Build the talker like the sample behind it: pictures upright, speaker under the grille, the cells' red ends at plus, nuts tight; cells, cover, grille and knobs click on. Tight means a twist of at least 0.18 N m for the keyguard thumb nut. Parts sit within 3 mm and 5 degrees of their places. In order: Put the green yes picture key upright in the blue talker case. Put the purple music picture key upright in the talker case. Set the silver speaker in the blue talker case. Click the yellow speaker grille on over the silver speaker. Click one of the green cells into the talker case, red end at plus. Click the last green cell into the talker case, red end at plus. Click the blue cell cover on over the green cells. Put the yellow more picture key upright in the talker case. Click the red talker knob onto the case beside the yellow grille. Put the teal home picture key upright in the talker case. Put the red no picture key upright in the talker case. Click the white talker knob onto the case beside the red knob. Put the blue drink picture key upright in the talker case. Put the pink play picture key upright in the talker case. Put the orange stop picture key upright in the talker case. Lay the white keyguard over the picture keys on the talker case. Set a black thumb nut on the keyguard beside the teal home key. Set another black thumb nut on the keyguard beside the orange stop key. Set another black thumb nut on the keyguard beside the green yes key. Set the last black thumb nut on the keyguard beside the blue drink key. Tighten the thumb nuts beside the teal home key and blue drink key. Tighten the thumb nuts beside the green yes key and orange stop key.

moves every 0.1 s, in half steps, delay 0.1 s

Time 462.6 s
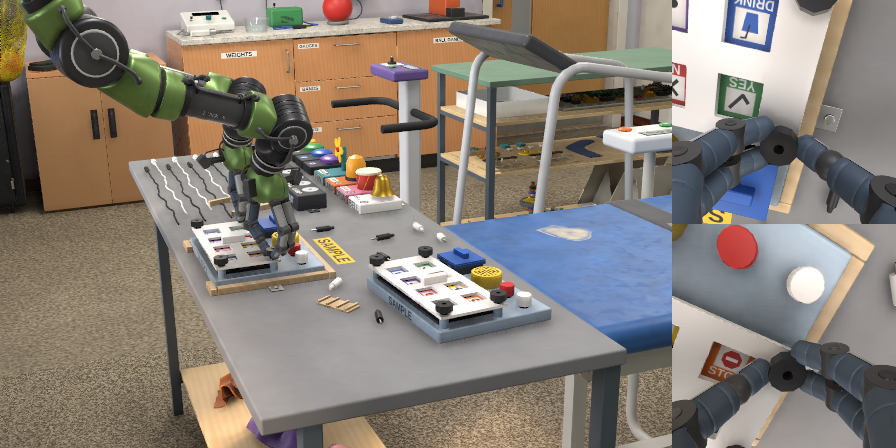C518 R470632626507600493577491437014t500484645i512513646m488516647e407539584 L451632682503600491458509590015t500515645i512485647m488483646e376540669

R498498496503634500500 L500498500501630498500
R497498497501632498500 L501498498500630497500
R497498497501630498500 L500498497500630497500
R497498497501626498500 L500498497500626497500
R497498497501614498500 L500498497500614497500
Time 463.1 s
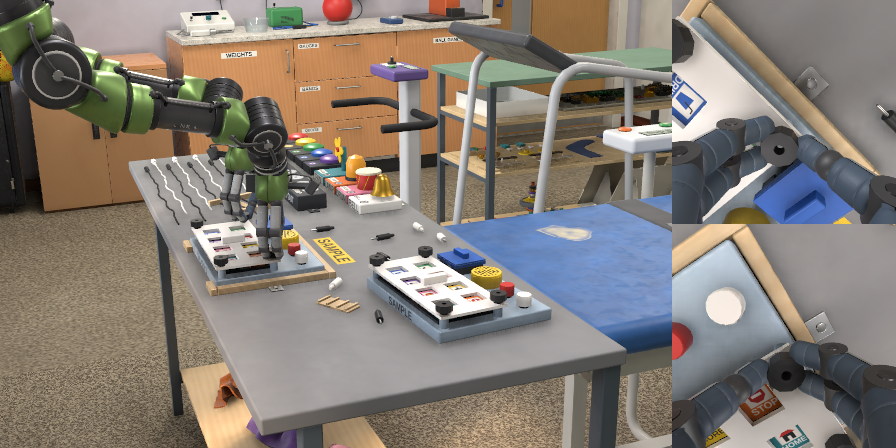C518 R470632626498600491488490401014t500483645i512512646m488515646e395545578 L452632682494600493553510584015t500515645i512485647m488483646e363545670

R497498497501596496500 L500496497500594497500
R497496500501564496500 L498496499500562497500
hold
hold
hold
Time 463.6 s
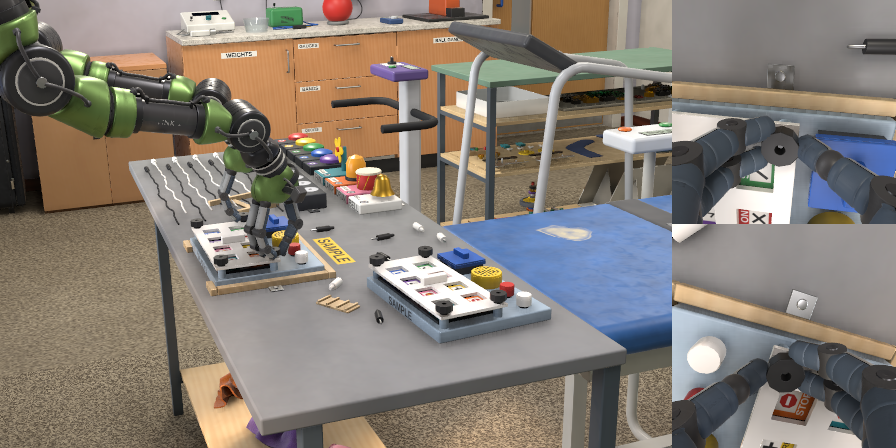C518 R470632626493600495425491435014t500482645i512512646m488515646e389547577 L452632682491600499596509527015t500516645i512485647m488483646e358547671

hold
R497496500500498500500t500510497i500494498m500493498 L498496499498498499500t500491497i500507497m500507498
R497496500500494500500t500501500i500499500m500499500 L496496499498494499500t500499500i500501500m500501500
R496494502501480498500t500499500i500501500m500501500 L497496500498480499500t500501500i500499500m500499500
R496494502501462498500t500498500i500503500m500503500 L497494500498460499500t500502500i500497500m500497500
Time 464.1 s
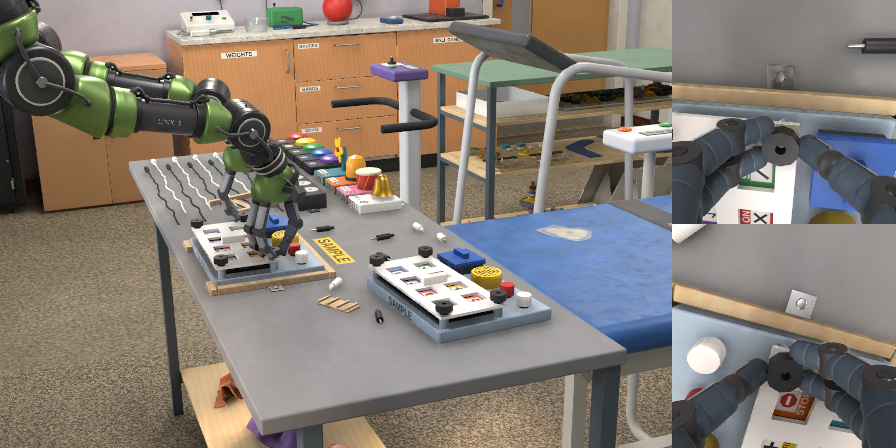C518 R470632626493600494426491434016t500481646i512513646m488516647e389547577 L452632682491600499595509528017t500518646i512485647m488482646e358547671

R496494502501430498500t500497499i500504499m500504499 L497494500498430499500t500503500i500496500m500496500
R496494502500402500500t500495500i500509500m500506500 L497494500498402499500t500505500i500492500m500494500
R496496502501382498500t500495499i500508500m500505500 L496496502500382500500t500505499m500496500
R496496502501372498500t500496499m500504500 L497498503501372498500t500504500m500498500
R499498502503366500500t500499500 L499498502501366498500t500502500
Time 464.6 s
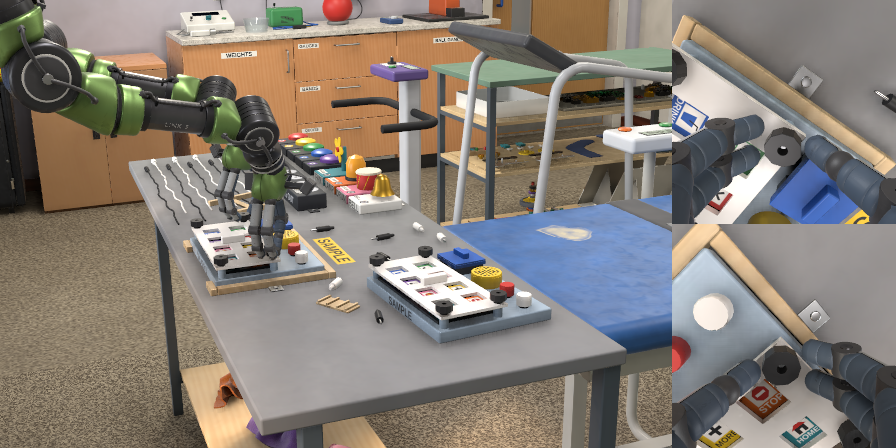C518 R469631626498600491480491403030t500475645i512521646m488522647e393546577 L451631682494600493560509580030t500524645i512477647m488476646e361546670

R497498500502366501500t500501500 L497498500501364498500
R496498499502366501500 L496496499500364500500
R493496499500366500500 L496498499502366501500
R494496498500364500500 L494498498502366501500
R494496498500366500500 L494498498500366500500
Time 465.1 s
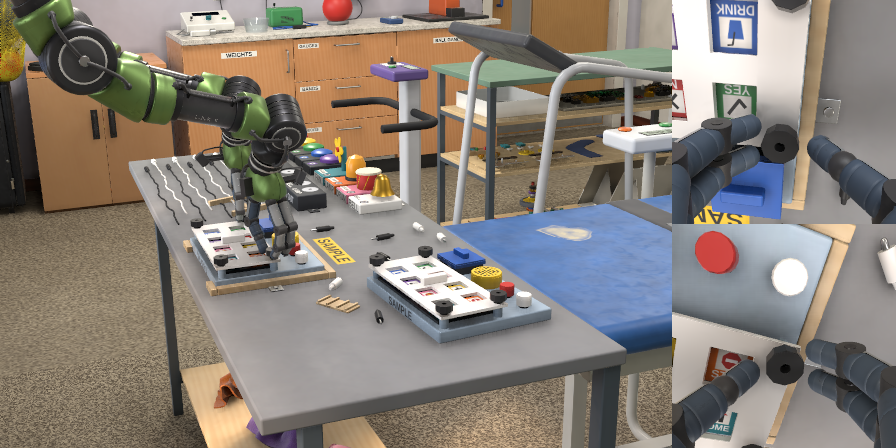C518 R469631626507600494573491432031t500475645i512523646m488523646e405540582 L451631682504600492462509592031t500525645i512476647m488476646e374540669

R495498496500366500500 L494496498500366500500
R495498496499366502500 L494496498500366500500
R498496496499366502500 L494496498499366502500
R498496496499366502500 L495498496499366502500
R498496496500366500500 L497496497500366500500
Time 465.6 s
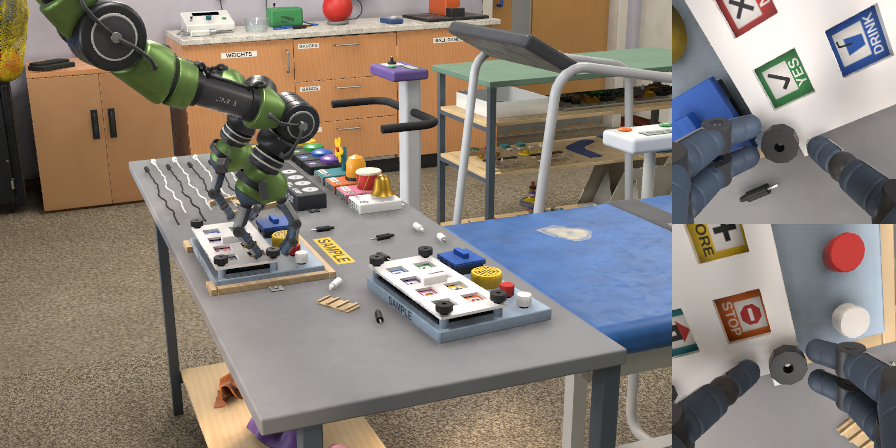C518 R469631625509600503596491528031t500475645i512523646m488523646e414533590 L450631681509600499402509515031t500525645i512476647m488476646e385534673

R498496496500366500500 L498496496500366500500
R498498496498366499500 L498496496498366499500
R500498497498366499500 L500498497498366499500
R500498497498366499500 L500498497498366499500
R501498498498366499500 L501498498498366499500
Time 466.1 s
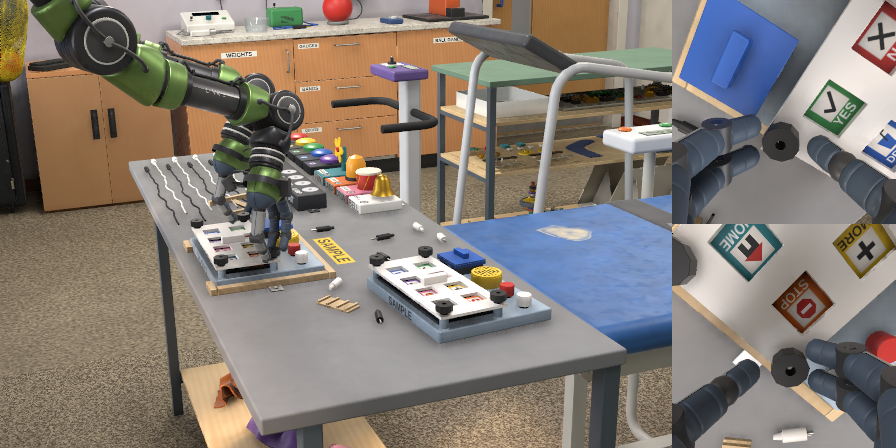C518 R470631625502600509526491596031t500475645i512523646m488523646e409535593 L451631681506600508436510423031t500525645i512476647m488476646e383535677

R501498498498366499500 L500498497498366499500
R501498498500366500500 L500498497498366499500
R500498500500366500500 L501498498500366500500
R500498500501366498500 L500498500500366500500
R500500503500366497500 L500500500501366498500
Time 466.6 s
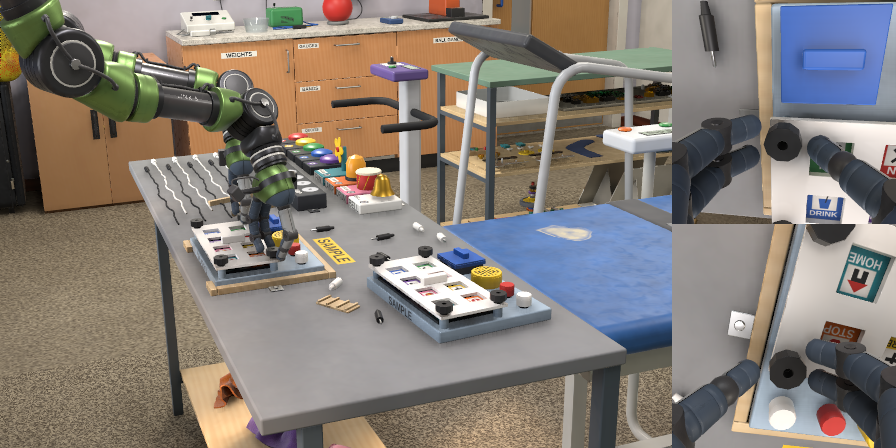C518 R470631625493600507431490571031t500475645i512523646m488523646e398542587 L451631681496600509533510406031t500525645i512476647m488476646e369542677

R500502503501366498500 L500502500500366497500
R500502503501372498500 L502502501500372497500
R500502500503380497500 L502502501500380497500
R500500500501402496500 L502500501501404496500
R502500501501440496500 L501500498501440496500
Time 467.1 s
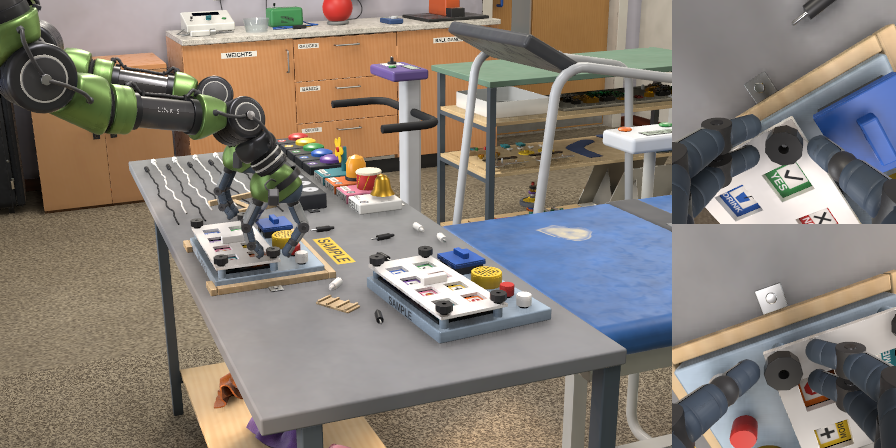C518 R470632626490600498402490482031t500475645i512523646m488523646e390546579 L451632681491600502596510475031t500524645i512476647m488476646e359546673

R500498500
hold
hold
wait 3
L496500499
hold
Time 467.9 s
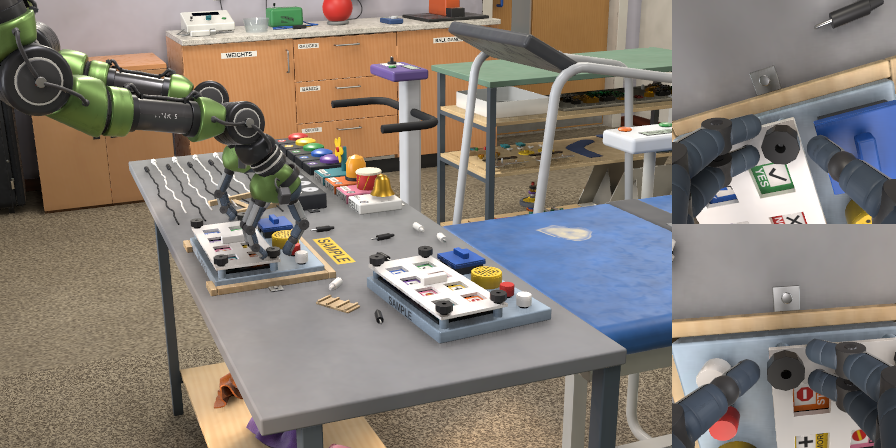C518 R470632626492600497407492465031t500475645i512523646m488523646e388547578 L452632681492600501599508493031t500525645i512476647m488476646e357547672

L496500499499500502500
hold
hold
R498500499500502500500t500502500i500497500m500497500 L497500500500502500500t500497500i500504500m500503500
R498500499500504500500t500504500i500496500m500496500 L497500500502504501500t500495500i500505500m500505500
R498500499500506500500i500496500m500496500 L497500500502506501500i500505500
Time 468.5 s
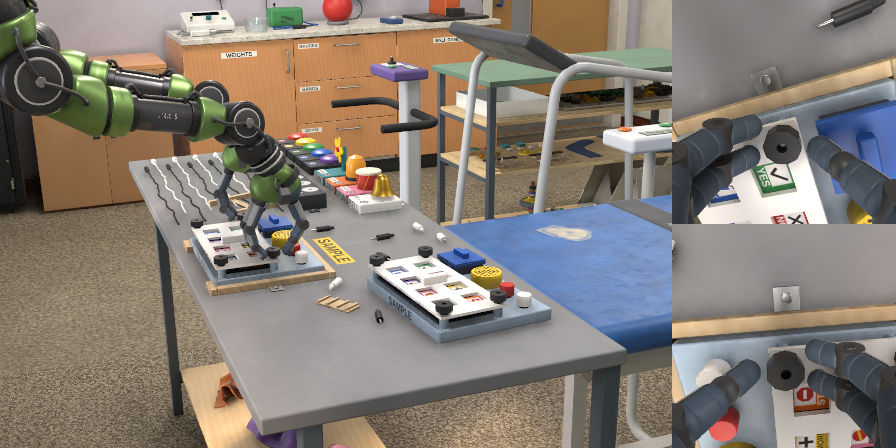C518 R470632625492600497406492466029t500476645i512522646m488522646e388547578 L452632681492600501599508492029t500524645i512478647m488478646e357547672

R500498500500510500500t500504500i500496500m500496500 L498500499500510500500t500495500i500505500m500505500
R500498500500520500500t500504500i500496500m500496500 L500498500500520500500t500501500i500505500m500505500
R498498499500534500500t500504500i500496500m500496500 L498498499500532500500t500501500i500505500m500505500
R497498497500556500500t500504500i500496500m500501500 L498498499500556500500i500506500m500505500
R498498496500578500500t500499500i500496500 L497498497500580500500i500501500m500505500
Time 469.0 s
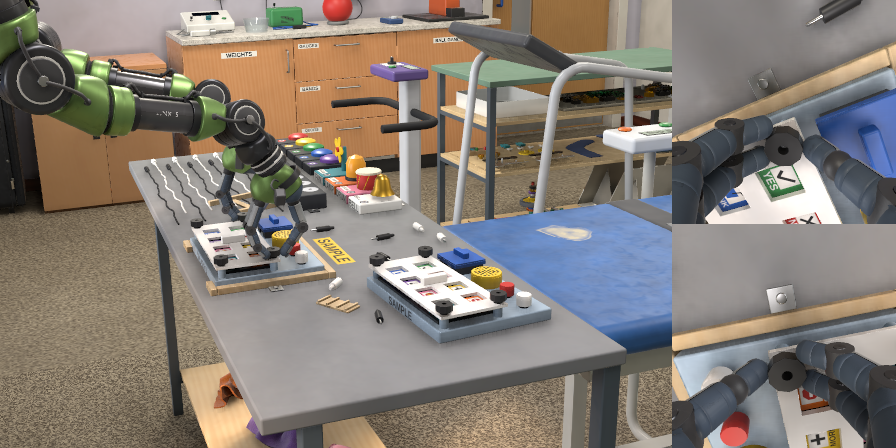C518 R470632625492600498402491481019t500481645i512516646m488519647e389546578 L451632681491600503597509477020t500522646i512484647m488485647e358547672

R498500496500602500500i500496500 L498498496500604500500t500496499i500503498m500502499
R498500496500620500500t500506498i500497499m500494499 L500498497500618500500t500490496i500508496m500506497
R498498499500628500500t500514495i500494497m500489497 L500498497497628500500t500484494i500513495m500510495
R498498499500632500500t500518493i500490495m500485495 L497498497497630500500t500484494i500514495m500511495
R498496499500632500500t500515494 L497496497497632500500t500487495i500512495m500510496
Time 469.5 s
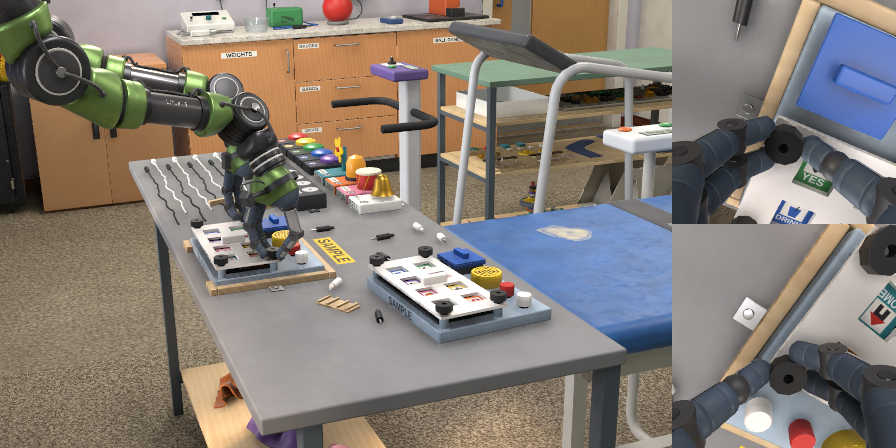C518 R470632625493600506419491558014t500484644i512512645m488518647e393544583 L451632681495600509549510413015t500519644i512486646m488488646e364544675

R498496499500632500500i500490496m500485494 L494496498500632500500t500489496i500511496m500508497
R497496500499632502500m500484494 L494496498500632500500t500491497i500509496m500507497
R497496500499632502500 L494496498499630502500
R496496499499632502500 L493496499500630503500
R497496497499632502500 L493496499500630503500
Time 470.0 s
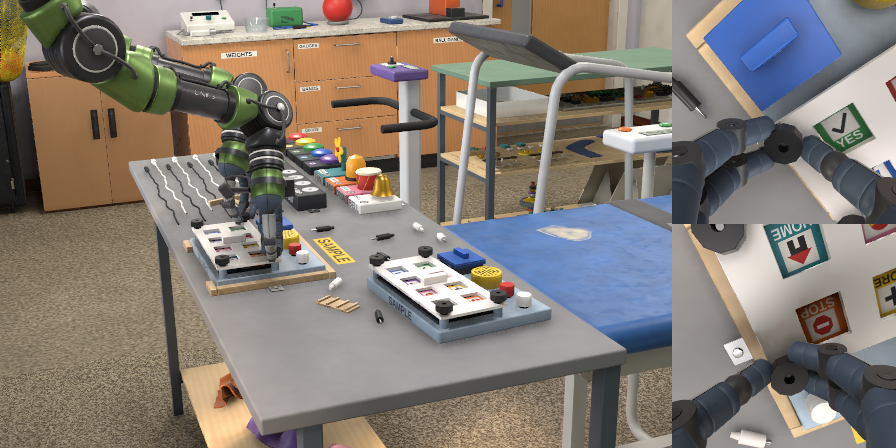C518 R469632625501600509506491599013t500485644i512511645m488518647e405538592 L451632681505600508453510412015t500519644i512485646m488487646e378538678

R497494497500632503500 L492496501500632503500t500489496i500512496m500508497
R497496497502632501500 L493496502500630503500t500488495i500513495m500510496
R497496497502632501500 L493496502502630501500t500486495i500515495m500511496
R497496497502632501500 L492496503502630501500t500487495i500515494
R498496496502634501500 L492496503502632501500
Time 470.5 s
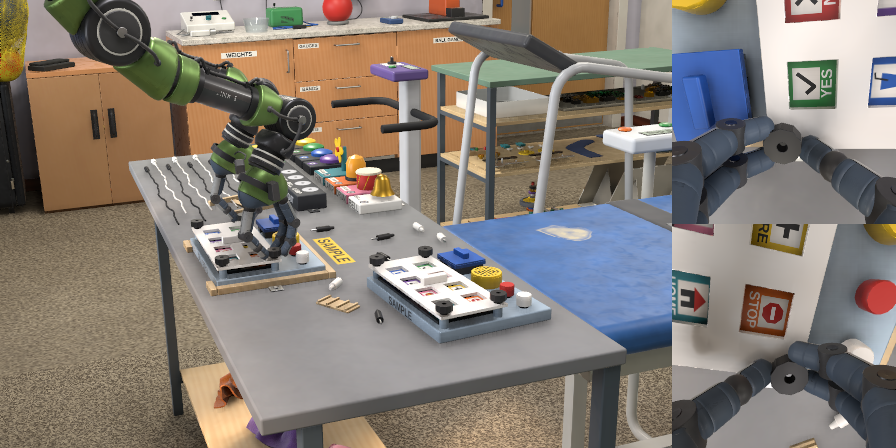C518 R469632626508600504587491549013t500485644i512512645m488518647e414532594 L451632681509600500401509492015t500518644i512485647m488487646e388532675

R498496496502634501500 L493496505502632501500i500516494m500512495
R498496496502634501500 L496496505503632500500
R498496496502634501500 L495496506503632500500
R498496496502634501500 L496496505503632500500
R495496496502632501500 L496496505503632500500
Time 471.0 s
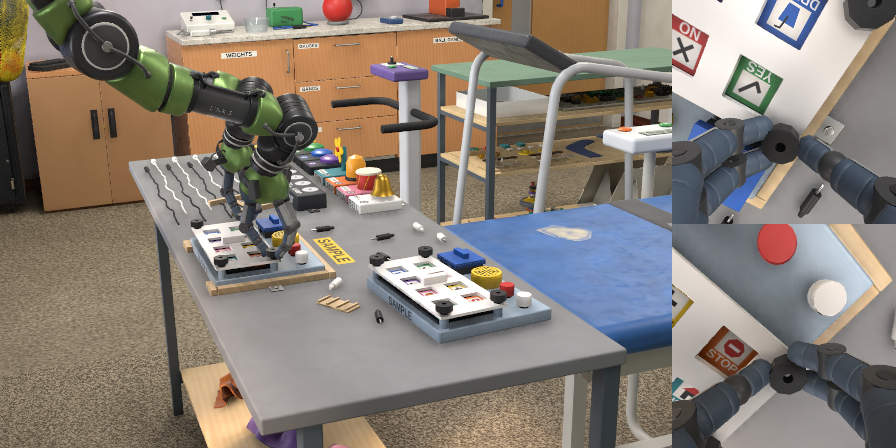C518 R470632626508600495588491453013t500484644i512511645m488518646e411536587 L451632682505600492440509580014t500517644i512484647m488486646e381536670

R495498496503632500500 L496496505501632498500
R495498496501634498500 L496498505501632498500
R495498496501634498500 L497498503503632497500
R494498498501632498500i500492497 L497498503503630497500
R494498498501630498500 L497498503500630497500
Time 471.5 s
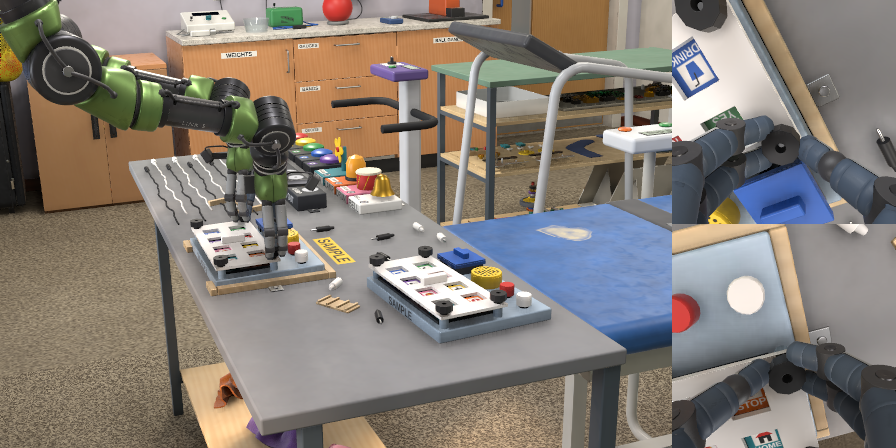C518 R471632626500600491507491401013t500483644i512510645m488517646e399543579 L452632681495600492535509593014t500517644i512485647m488486646e367543669

R494498498501626498500 L497498503500626497500
R496498499501614498500 L499498502500614497500
R496498499501596498500 L499496502501594496500
R496498502501564498500 L500496503500562494500
hold
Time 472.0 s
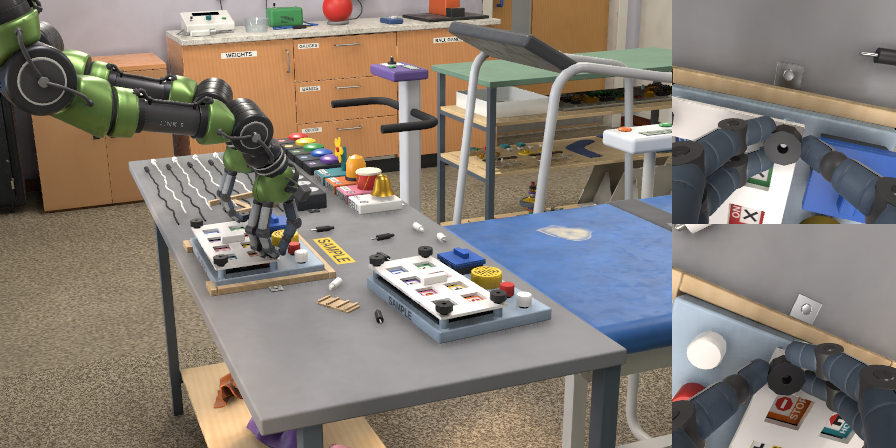C518 R471632625493600494430491430013t500483645i512510645m488517646e390546577 L451632681490599498593510534014t500518644i512486647m488487646e359546671

hold
Rt500516494i500494498
R495496503
hold
Rt500510496i500496498m500491496 Lt500492497i500509496m500508497
R495496503500498500500t500502499i500499499m500498499 L499494504500498497500t500498499i500502499m500502499
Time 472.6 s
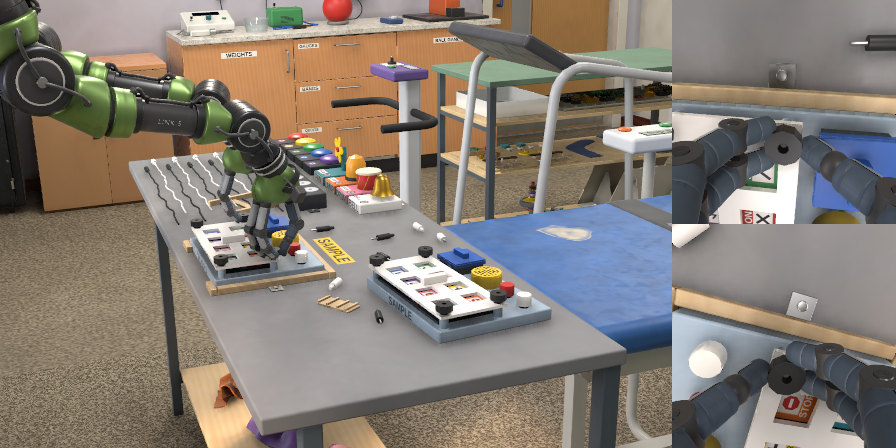C518 R471632625493600494424491436013t500483645i512510646m488517646e389547577 L451632681491600498596509527015t500518644i512486647m488487646e357547671

R495494503500490500500t500499500i500501500m500501500 L499494504500490497500t500501500i500499500m500499500
R495494503500476500500t500498500i500502500m500502500 L499492504500476497500t500502500i500498500m500497500
R495492503503456500500t500497500i500504500m500503500 L499492504498456499500t500503500i500497500m500497500
R493492505503424500500t500496500i500508500m500505500 L497492503498424499500t500505500i500493500m500494500
R493494505501398498500t500495500i500512500 L499494502500398497500t500506501i500492500m500492500
R495496503501378498500i500512500 L499496502501380498500t500503501i500494500
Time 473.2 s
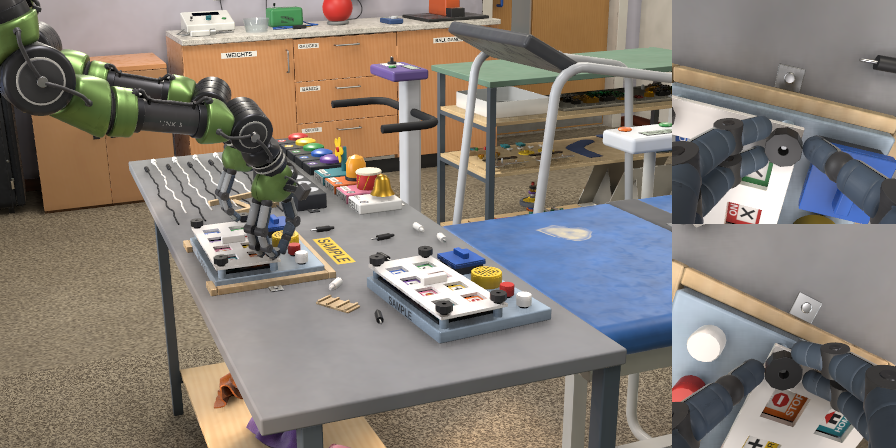C518 R470631626494600493442491419022t500478645i512515646m488520646e390546577 L451631682491600496587510549023t500522644i512482647m488482646e358546671

R497498500501370498500t500499500i500507501 L499496502501372498500t500500501m500496500
R497496500502366501500i500501501m500501500 L499496502501368498500m500499500
R497498500502366501500 L497498500501366498500
R497496500502366501500 L496498499501368498500
R496498499502366501500 L496498499500368500500
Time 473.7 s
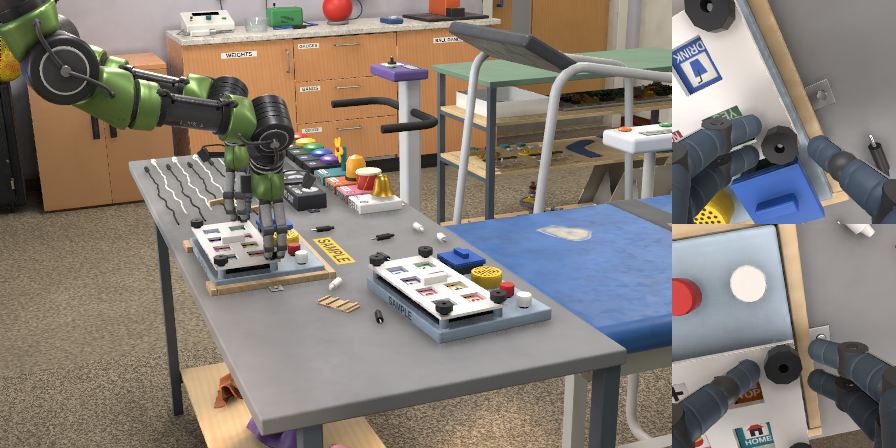C518 R469631626503600491534491407031t500475645i512524647m488523647e400543580 L451631682499600491509509599031t500525645i512476647m488476646e368543669

R494496498500366500500 L493498499500368500500
R494496498500366500500 L494496498499366502500
R495496496500366500500 L494496498499366502500
R498496496500366500500 L497496497499368502500
R498498496499366502500 L496498499500368500500
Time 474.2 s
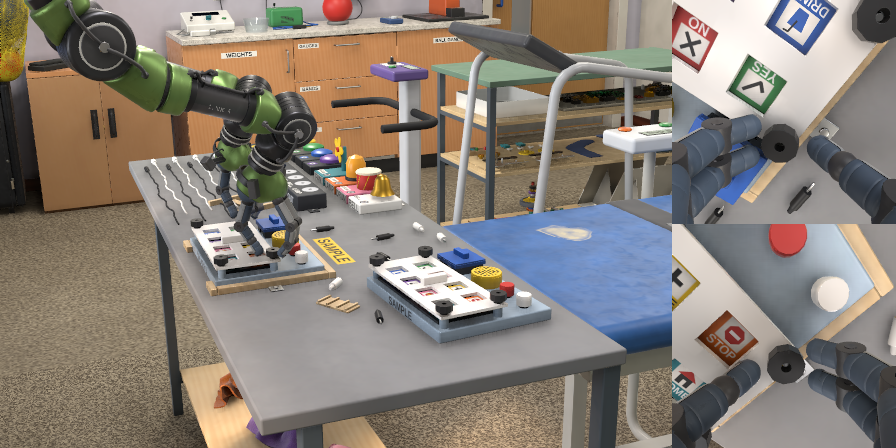C518 R469631625509600499598491481031t500475645i512523647m488524647e412535587 L450631682508600495420509560031t500525646i512476647m488476646e382536671

R498498496499366502500 L497498497500368500500
R497496497500366500500 L495498496500368500500
R495496496500366500500 L497496497499368502500
R497496497498366499500 L498496496500368500500
R500498497498366499500 L498496496498366499500
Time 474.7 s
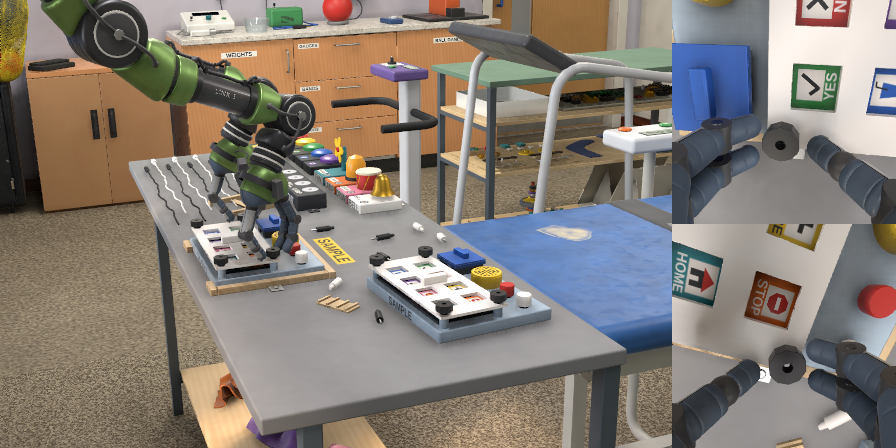C518 R469631625506600508567491574031t500475645i512523647m488524647e413533593 L451631681509600504407509464031t500525646i512476647m488476646e386533676

R501498498498366499500 L498498496498366499500
R503498497498366499500 L501498498498366499500
R501498498500366497500 L501498498498368499500
R501498498501366498500 L501498498498368499500
R500498500501366498500 L500500500498368499500
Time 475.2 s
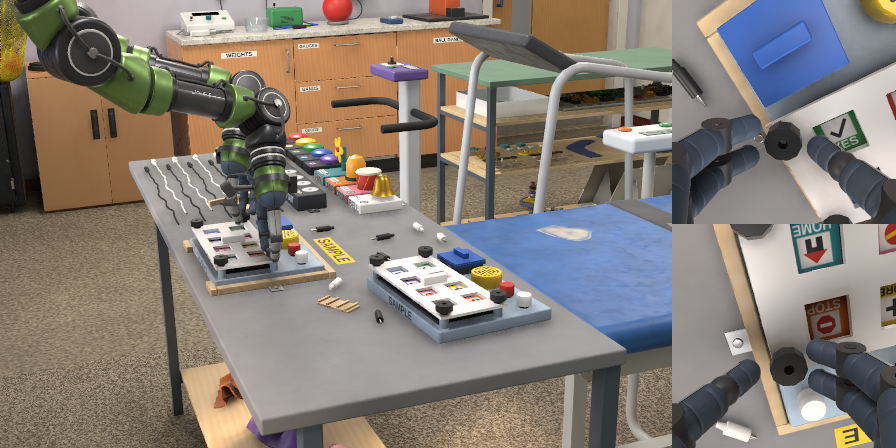C518 R470631625497600509471491595031t500475645i512523647m488524647e402539590 L451631681501600510482510402031t500525646i512476647m488476646e375539677

R500498500500366497500 L500502500498368499500
R500500500500366497500 L500502500501368498500
R499502502500366497500 L500502500501376498500
R500502503501372498500 L501500498500412497500
R500502503501382498500
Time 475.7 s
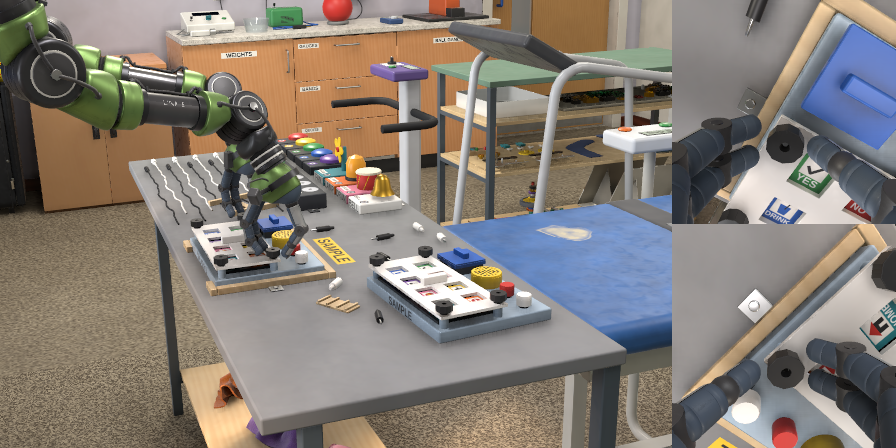C518 R470631625490600502403490524031t500475645i512523647m488524647e391545581 L451632681493600507573510433031t500525646i512476647m488476646e362545675

R502500501503410497500
R501500498501450496500
R501498498500480497500
R498498499
hold
